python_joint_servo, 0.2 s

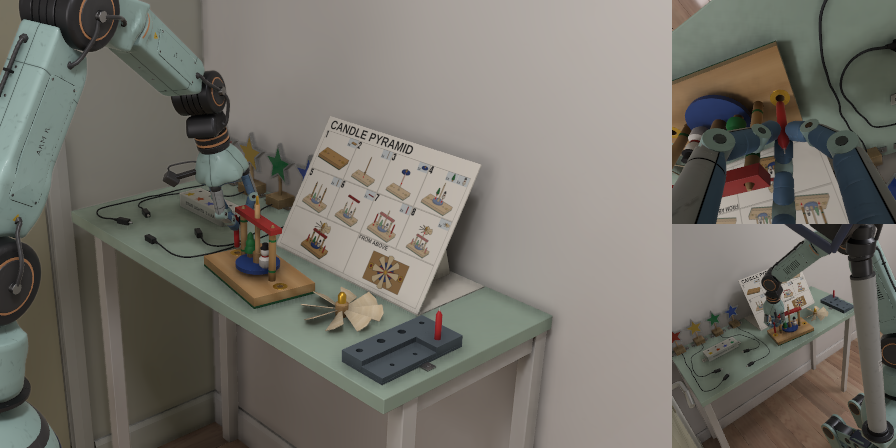R joints -19 11 104 -18 41 0, 496 131 88, 25 -5 -97, 83 52 19, 4, tips 0 -12 146, 9 5 146, -7 4 146. Torso joints 76. Base. Camera -440 -1146 724, 63 68 -38, 74 -67 2
arm.servo_j([-0.337, 0.194, 1.818, -0.318, 0.712, 0.002])
arm.gripper.move(0.004)
arm.move_thumb(0.000, -0.012, 0.146)
arm.move_index(0.009, 0.005, 0.146)
arm.move_middle(-0.007, 0.004, 0.146)
torso.move(0.076)
base.move(0.000, 0.000, 0.000)

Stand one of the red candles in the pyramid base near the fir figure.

arm.servo_j([-0.335, 0.200, 1.831, -0.324, 0.691, 0.007])
arm.move_thumb(0.000, 0.004, 0.137)
arm.move_index(-0.009, -0.010, 0.132)
arm.move_middle(0.011, -0.005, 0.133)
